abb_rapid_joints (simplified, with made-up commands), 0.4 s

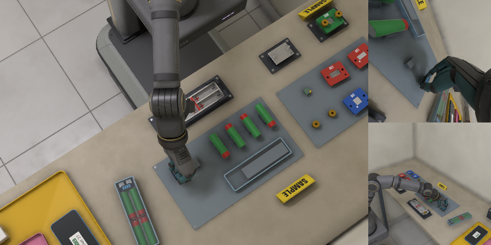R joints 42 19 9 89 7 31 -45, 513 -293 24, 0 -33 -94, 100 -1 0, 10, tips 13 24 105, 13 55 106, 6 37 58. Torso joints 335. Base. Camera 704 -403 1230, -23 16 -96, 56 83 0
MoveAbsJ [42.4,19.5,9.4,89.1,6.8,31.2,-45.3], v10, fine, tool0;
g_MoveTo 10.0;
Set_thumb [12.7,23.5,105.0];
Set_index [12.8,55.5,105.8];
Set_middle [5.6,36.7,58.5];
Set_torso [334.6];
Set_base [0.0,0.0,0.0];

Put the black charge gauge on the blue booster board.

MoveAbsJ [43.7,11.8,9.7,92.8,8.5,35.2,-46.2], v100, fine, tool0;
g_MoveTo 0.0;
Set_thumb [13.6,32.6,103.0];
Set_index [13.9,46.5,103.7];
Set_middle [5.7,36.7,55.5];
